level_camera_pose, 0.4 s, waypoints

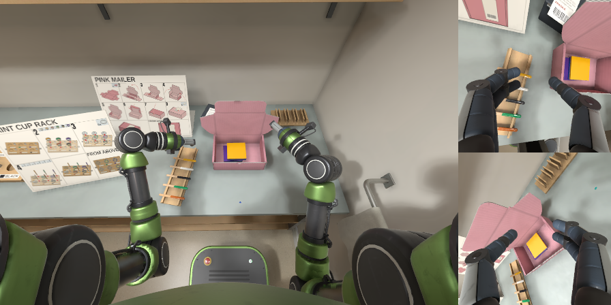R 186 553 426, -5 67 74, 69 56 -46, 57, tips 0 -37 146, 12 37 147, -12 37 147. L -182 634 431, 18 86 47, 98 -21 1, 45, tips 0 32 145, 12 -31 146, -12 -30 146. Base. Head 0 58. Camera 800, 0 85 53, 100 0 0
R546638356495567574569556454057t500500500i500500500m500500500 L454659358518586547598479501045t500500500i500500500m500500500 B500500500 E500500

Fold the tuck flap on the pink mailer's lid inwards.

R536633361504556583581546465044t500505500i500496499m500496499 L454658358518586547598479501045
